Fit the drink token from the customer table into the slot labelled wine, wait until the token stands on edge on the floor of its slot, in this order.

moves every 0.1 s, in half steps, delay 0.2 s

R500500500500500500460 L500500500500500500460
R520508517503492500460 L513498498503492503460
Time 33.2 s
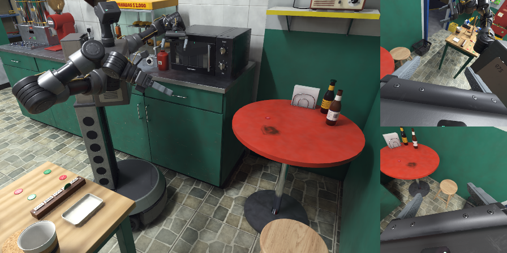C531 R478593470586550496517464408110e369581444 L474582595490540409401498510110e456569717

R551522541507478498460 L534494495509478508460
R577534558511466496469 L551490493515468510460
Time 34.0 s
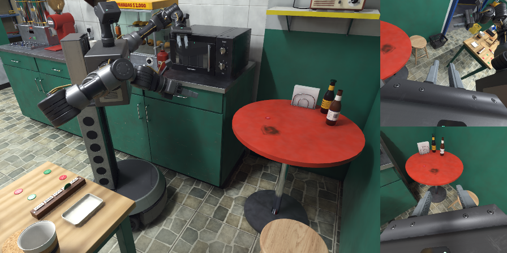C531 R503604489582545536551474418061e394591436 L491580593518554418405488472017e455556708

R579536570511462496500 L579510525506460492500e495478485
R566536580513468498500 L582514533505462488500e497486492
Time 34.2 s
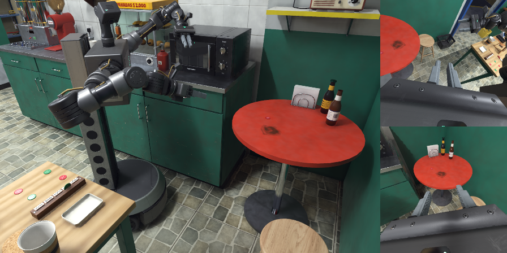C531 R511608496577542548560477424061e403592436 L499580594529556422410489459017e455553706

R549534594510474501500 L584516537503462487500e501492493
R524530605506484502500 L572514533502466486500
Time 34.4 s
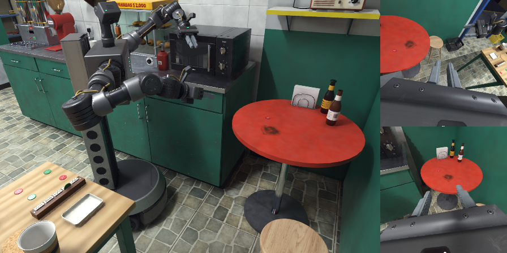C531 R518612503571539558569479430061e413595436 L507581597541556428416493447017e455552705

R503524610503494505500 L556510527502472489500
R486520612501502508500 L534506516501482493500
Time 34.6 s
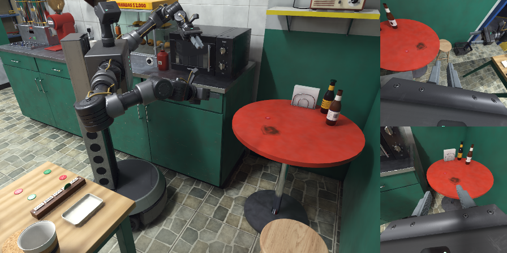C531 R522615513567539564573482435061e422596437 L515583601551555434422497437017e455551704

R479518611498504509500 L515502507
R478518612498504509500
